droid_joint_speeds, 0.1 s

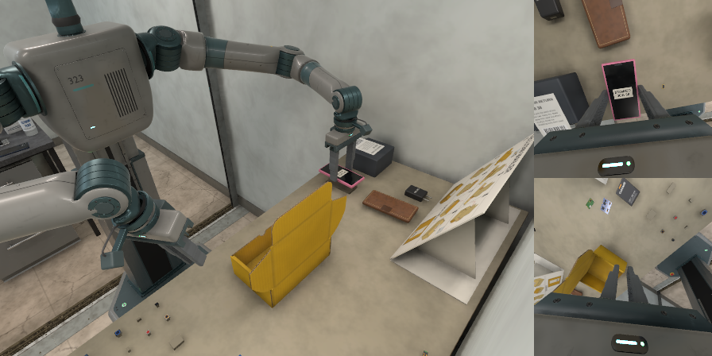R joints 87 40 -88 103 -83 70 -53, 614 -112 200, 2 37 -93, -92 -36 -17, 19. L joints 58 62 -64 90 75 -86 20, 593 486 61, 0 0 -100, -11 -99 0, 69. Torso joints 794. Base. Camera 1050 -301 715, -58 56 -60, 73 68 -8

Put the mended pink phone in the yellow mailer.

[0.00, -0.01, 0.00, -0.01, 0.00, 0.00, -0.01, 0.85, 0.17, -0.27, -0.04, 0.34, -0.02, -0.25, -0.44, 0.54, 0.000, 0.000, 0.000, 0.00]
